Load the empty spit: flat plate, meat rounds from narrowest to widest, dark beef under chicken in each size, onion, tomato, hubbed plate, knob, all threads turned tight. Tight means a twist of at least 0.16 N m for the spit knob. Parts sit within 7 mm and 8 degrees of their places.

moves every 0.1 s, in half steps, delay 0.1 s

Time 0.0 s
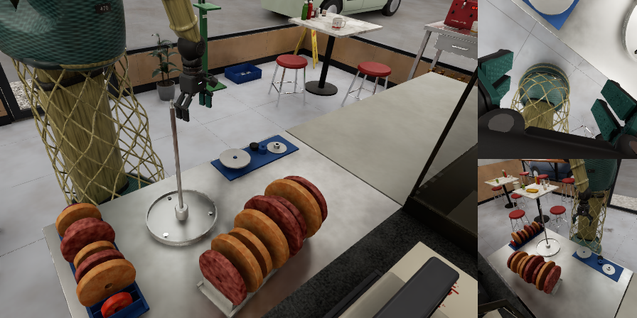C537 R470636492500600500446500416112e434468463

hold
B500500506
B500500521
R501500503 B500500537
B500500544
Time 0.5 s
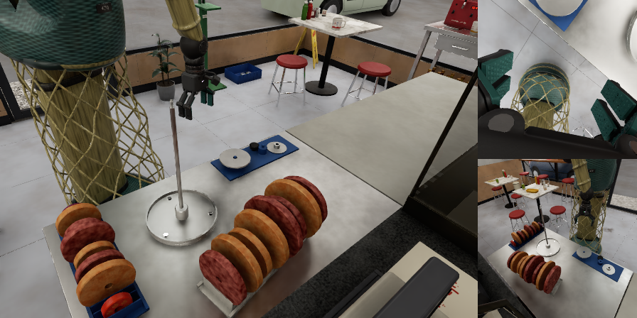C537 R472636495501600500449500414112e437468465

B500500538
B500500522
hold
R498498495
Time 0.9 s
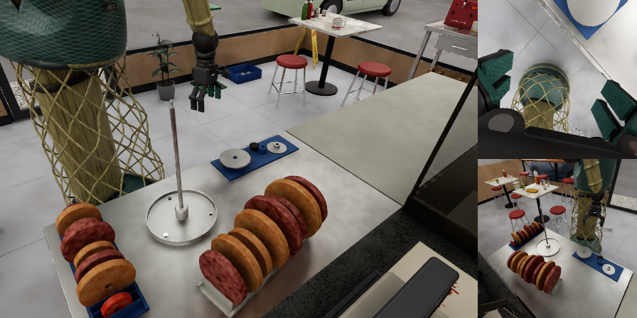C537 R479637509500600499458499409112e447468475

hold
hold
hold
hold
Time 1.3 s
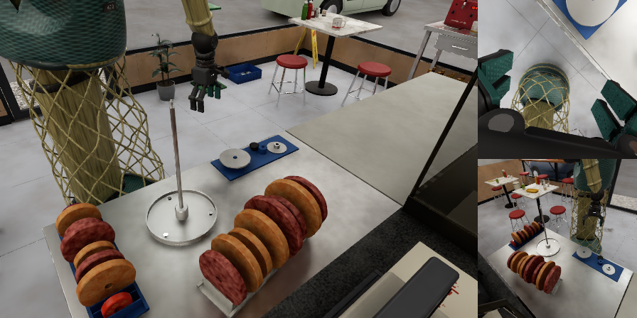C537 R479636509500600500458500409112e447468475

R498500499
hold
hold
hold
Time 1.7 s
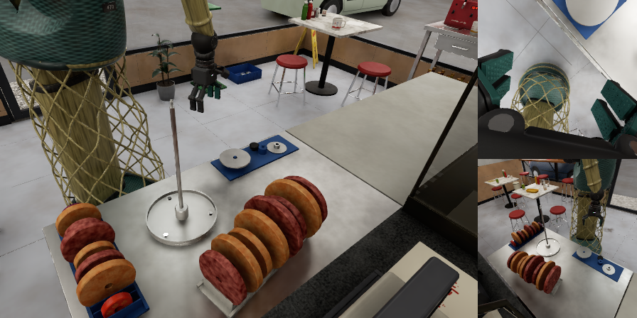C537 R479636508500600500458500409112e447468475

R500504500
R500512500e500512500
R500524500e498526499
R500536500e498536499
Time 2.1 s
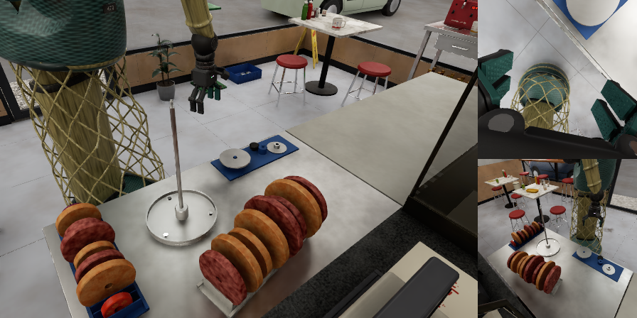C537 R479639508500600500458500409112e447469475

R500544500e503544503
R499552502e506548507
R499548502e504546506
R500542500e501542503
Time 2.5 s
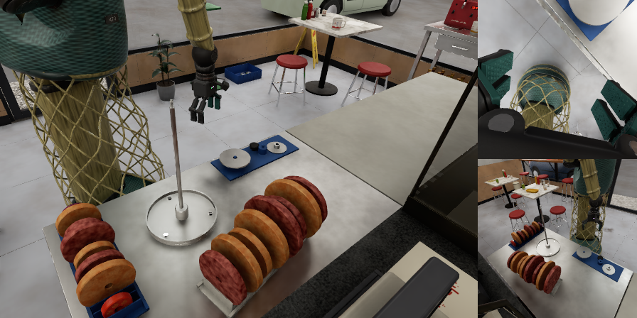C537 R479648508500600500458500409112e448479476

R500538500e500540500
R500536500e499538497
R500538500e500538500
R500540500e499540502
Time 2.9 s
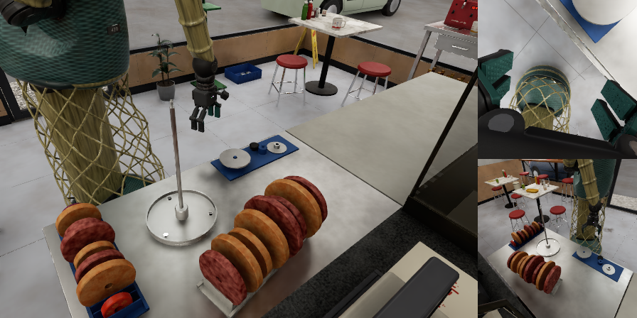C537 R479658508501600500458500409112e448488476

R500540500e498540499
R500540500e499540497
R500540500e500540500
R499540502e500540500
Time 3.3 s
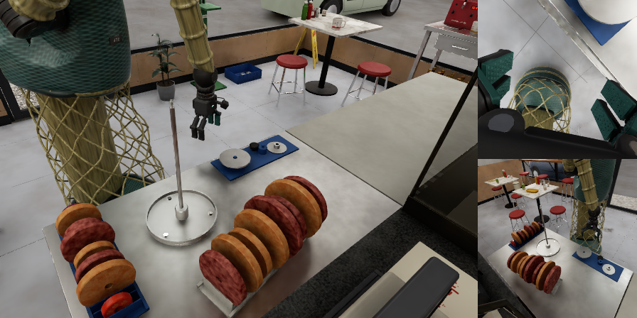C537 R479667508500600500458500409112e448497476

R499538502e498540499
R500534500e497536497
R500528500e494532493
R500516500e494520493
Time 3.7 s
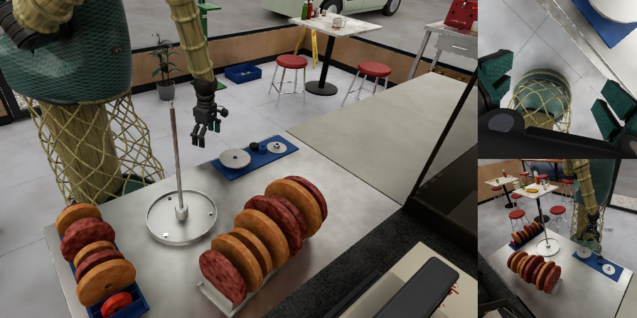C537 R479675508500600500458500409112e448505476

hold
hold
hold
hold
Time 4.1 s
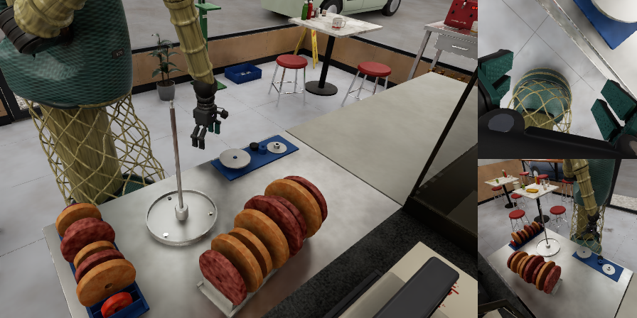C537 R479676508501600500458500409112e447508475

hold
R508496486497496501492
R515492472497490503483
R516486459494480504500
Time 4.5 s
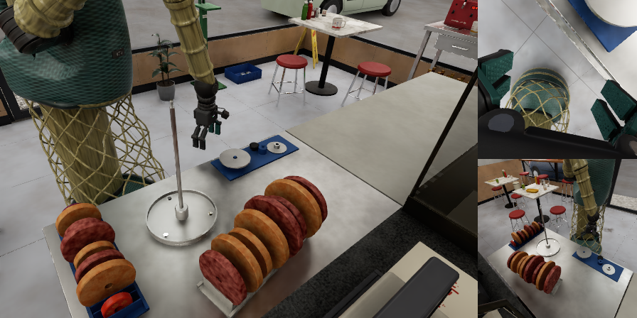C537 R479676507500600499459499409112e447508474

R513482449492472503487
R511478451490468503500
R507476454488466504493e483490476
R504474450487466501500e481484484
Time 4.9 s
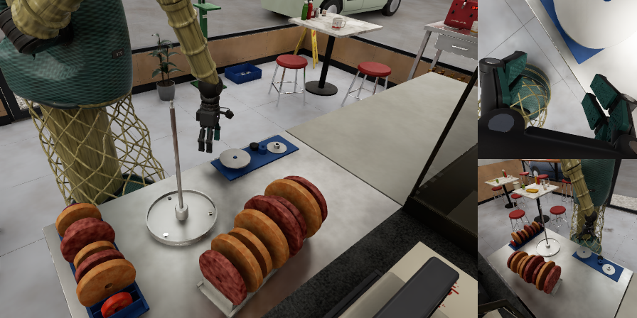C537 R483672496498600492481492402085e443508463

R503474448487466499493
R500472444487466499500
R500470446487466499492
R500470446488466497500e474468496
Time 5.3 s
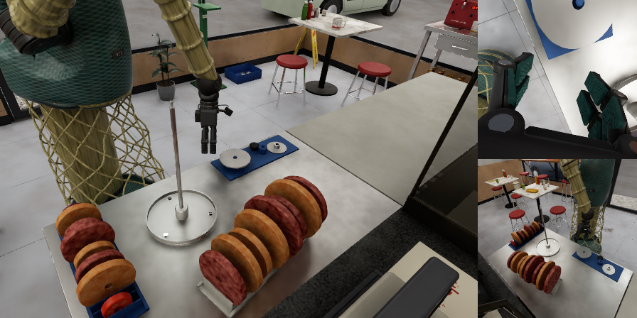C537 R483665484502598482507482402070e438504460

R497470447489466496491e472466500
R496470449488466493500e473462509
R495470453488468491491e476462518
R494470459487468490500e478462524
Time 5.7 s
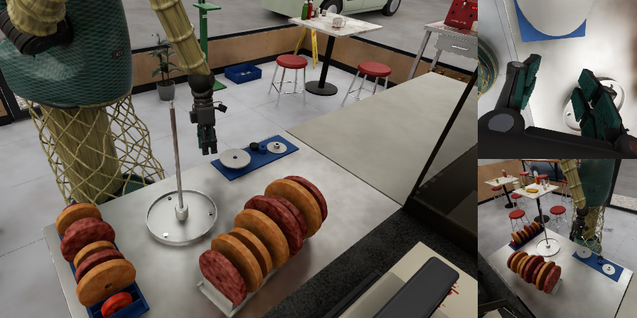C537 R483660474510597476529474408055e432496460

R492472465485468488491e479466522
R492478471486470486500e480476503
R491482479486470486495e476490473
R493488491487472484500
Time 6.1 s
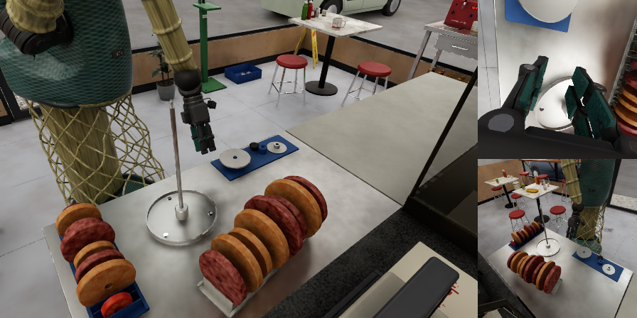C537 R481653465527592471549461422034e427489463

R493494502486472482500
R494500515483474478500
R494506528482478476500
R497512542482480476500
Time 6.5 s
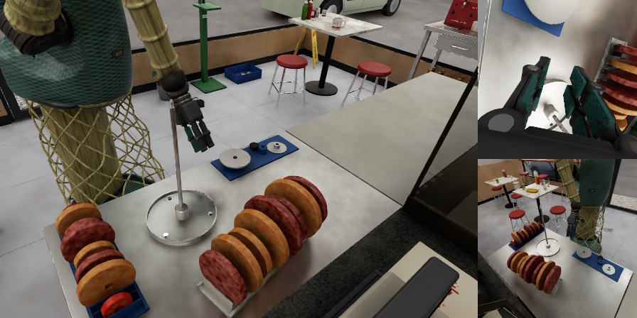C537 R480652466546583467556445439032e424492451

R498518549480482475500
R499524558479486472500
R499530562479488472500
R502534565477492472500
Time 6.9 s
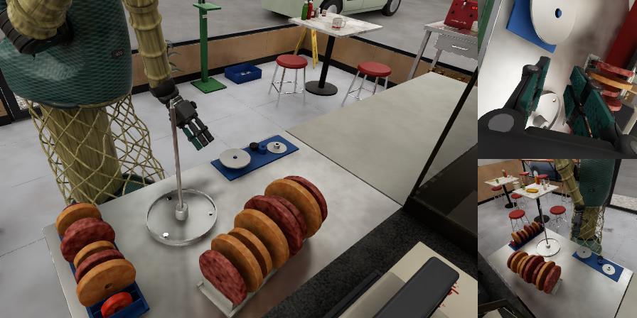C537 R479655476563569464552428453032e435505451

R504536566474494473500
R505536564473498475500
R507534559473500475500
R510534551473502475500
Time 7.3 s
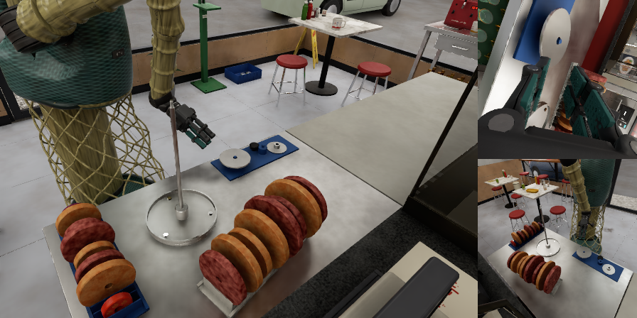C537 R480664491578545456535411471032e455526469

R511532543475504477500
R512528530479504483500
R514524518487504489500
R510514508494502493500
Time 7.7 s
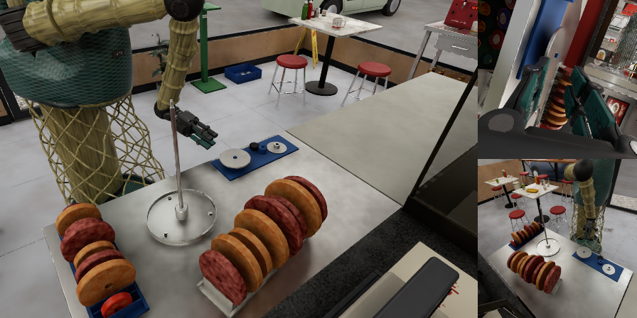C537 R483670500582525448520403486032e466546488

hold
hold
hold
R511510494
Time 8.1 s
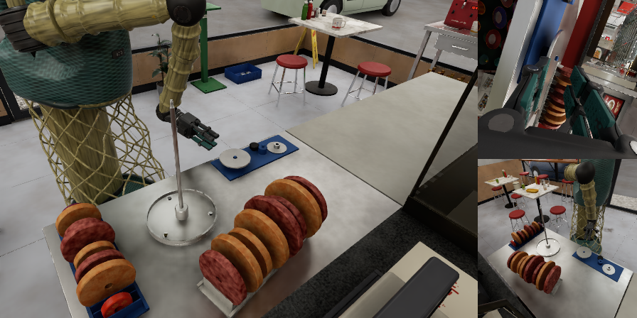C537 R484671500582522447518402488032e467549491

R525518486
R533520483
R535520482
R534516479
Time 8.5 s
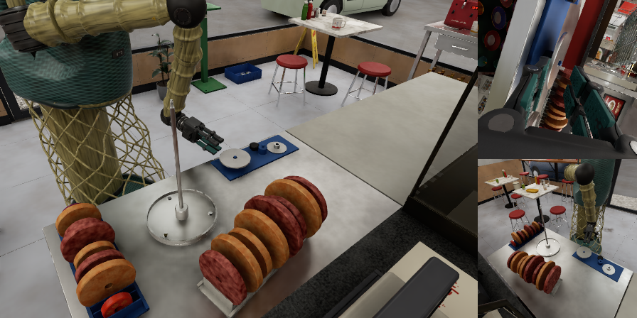C537 R489675497582522447518402488032e467551490

R534512479e498500482
R532508478
R530508479500500500495
R523504485
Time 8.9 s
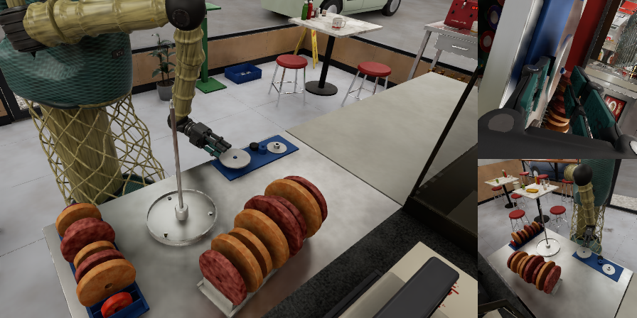C537 R497678492582522447518402488032e467552487

R516500491499500502489
R506496496
R501492498500500500493
R500490500
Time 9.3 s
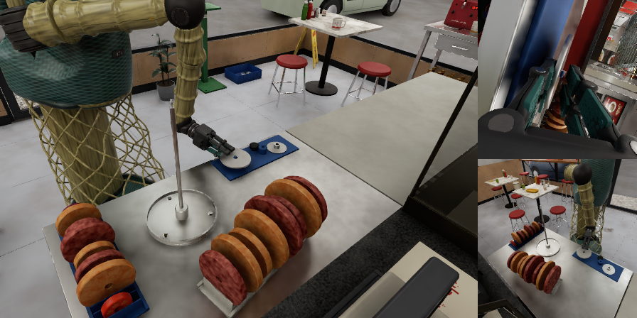C537 R500678491582522447519403488017e467551487

R500492500
R499496502
hold
R500500500500500500487
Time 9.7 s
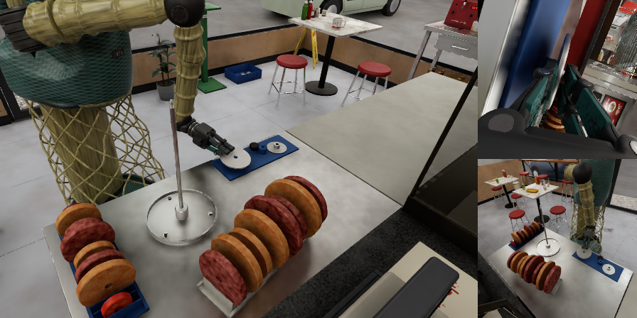C537 R500676491582522447519403488013e467549486

hold
R500498500
hold
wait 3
R500482500
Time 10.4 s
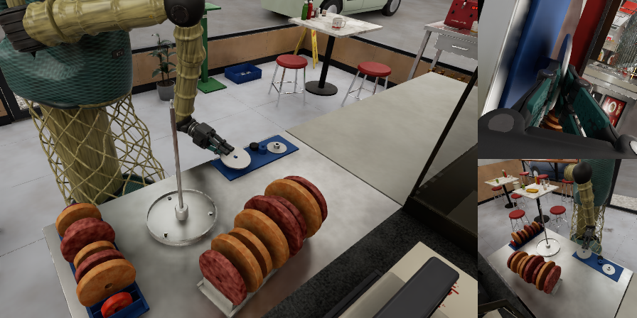C537 R500676491582522447519403488006e467549486

R500460500
R500432496500504500500e481436488
R498412489498508499500e473420481
R499406474497518501500e466414478
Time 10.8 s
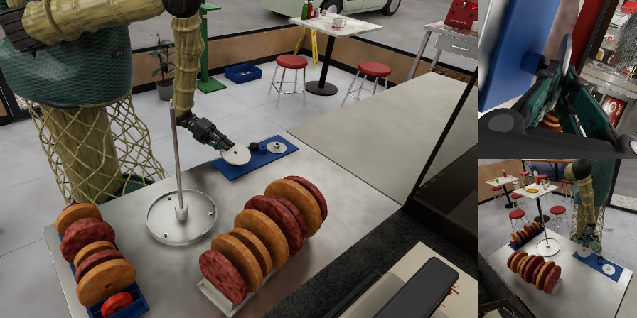C537 R500668490581524446520403487006e464541485

R497408463494528504500e464418477
R497406454492532503500e461424478
R494408448493532502500e459428478
R491408445491530501500e457432477
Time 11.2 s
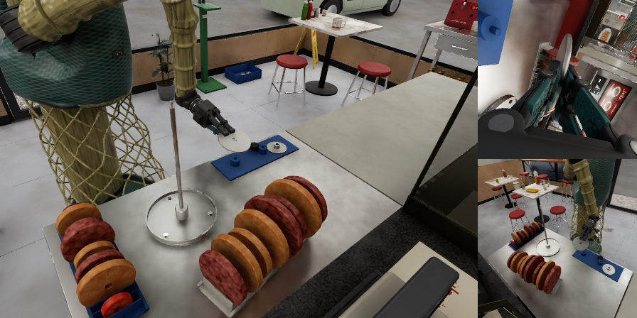C537 R499648483569525431521403486006e456522479

R490408444489530500500e459436480
R488408444490530498500e459440484
R487408446490528498500e456442485
R484410447488528497500e458448488
